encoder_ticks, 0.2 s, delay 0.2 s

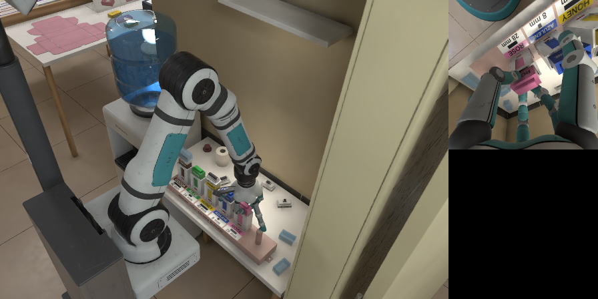R joints 2 21 135 7 17 -15, 455 -3 142, 12 3 -99, 99 12 12, 22, tips 0 -21 147, 89 -29 145, 11 15 146, -11 14 146, -99 -32 140. Torso joints 785. Base. Camera -191 -551 1185, 51 53 -68, 74 -68 3
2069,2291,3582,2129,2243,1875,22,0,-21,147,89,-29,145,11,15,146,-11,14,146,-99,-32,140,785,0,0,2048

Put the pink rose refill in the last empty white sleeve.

2068,2299,3580,2131,2237,1873,25,0,-22,147,89,-29,145,12,17,146,-12,16,146,-100,-32,140,785,0,0,2048
